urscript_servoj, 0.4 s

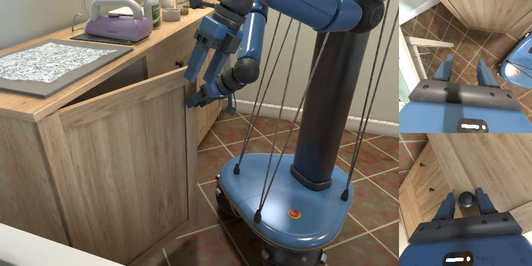R joints -53 0 62 -48 -84 145, 362 -116 231, 45 -62 -64, 89 34 29, 52. L joints -4 -5 119 5 -88 114, 479 165 443, 41 -12 -91, -87 -34 -35, 56. Torso joints 700. Camera 764 772 702, -36 -78 -52, -91 42 0
servoj([-0.9184, 0.0035, 1.0741, -0.8302, -1.4651, 2.5243]) # right
rq_move(114) # right
servoj([-0.0771, -0.0957, 2.0689, 0.0895, -1.5432, 1.9937]) # left
rq_move(103) # left
set_torso([0.700])

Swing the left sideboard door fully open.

servoj([-0.9437, -0.0069, 1.1197, -0.8177, -1.4974, 2.5077]) # right
rq_move(76) # right
servoj([-0.2940, -0.0599, 2.0055, -0.0301, -1.4324, 1.9160]) # left
rq_move(149) # left
